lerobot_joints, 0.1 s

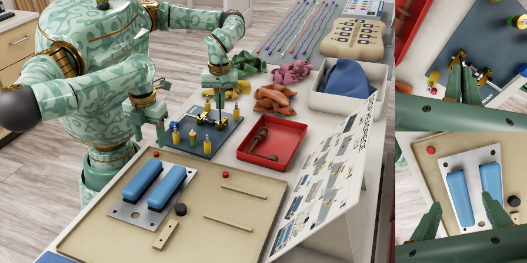R joints 123 59 -106 137 -112 100 -45, 372 -223 141, 0 1 -100, 100 0 0, 64. L joints 95 23 -81 106 -136 121 150, 460 59 114, -1 0 -100, -94 -34 0, 4. Torso joints 241. Base. Camera 881 -894 737, -39 72 -57, 90 44 -6
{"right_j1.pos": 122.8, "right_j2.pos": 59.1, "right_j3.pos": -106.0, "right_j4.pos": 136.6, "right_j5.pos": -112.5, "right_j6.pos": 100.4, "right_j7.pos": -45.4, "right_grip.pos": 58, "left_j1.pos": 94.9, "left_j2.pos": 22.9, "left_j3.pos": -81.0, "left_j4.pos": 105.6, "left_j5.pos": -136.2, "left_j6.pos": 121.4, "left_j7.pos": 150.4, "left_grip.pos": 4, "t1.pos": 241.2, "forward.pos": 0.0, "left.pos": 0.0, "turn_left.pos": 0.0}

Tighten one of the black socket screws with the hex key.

{"right_j1.pos": 122.8, "right_j2.pos": 59.1, "right_j3.pos": -106.0, "right_j4.pos": 136.6, "right_j5.pos": -112.5, "right_j6.pos": 100.4, "right_j7.pos": -45.3, "right_grip.pos": 58, "left_j1.pos": 94.7, "left_j2.pos": 22.9, "left_j3.pos": -81.1, "left_j4.pos": 105.6, "left_j5.pos": -136.3, "left_j6.pos": 121.2, "left_j7.pos": 150.4, "left_grip.pos": 0, "t1.pos": 241.1, "forward.pos": 0.0, "left.pos": 0.2, "turn_left.pos": 0.0}
